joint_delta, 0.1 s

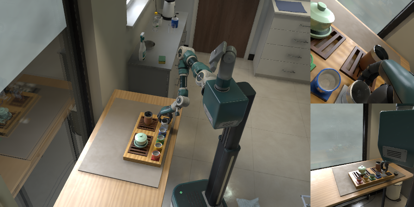R joints 35 88 -106 137 -17 -66 123, 245 -316 115, 1 -1 -100, 90 -44 1, 40, tips 16 19 124, 24 75 125, 6 74 125, -10 43 56, -22 42 51. Torso joints 813. Base. Camera 703 1066 1538, -20 -73 -66, -97 23 4

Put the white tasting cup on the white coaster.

R499501499499498502502485t501518496i498490498m500493498r500500500l500500500 B500500500
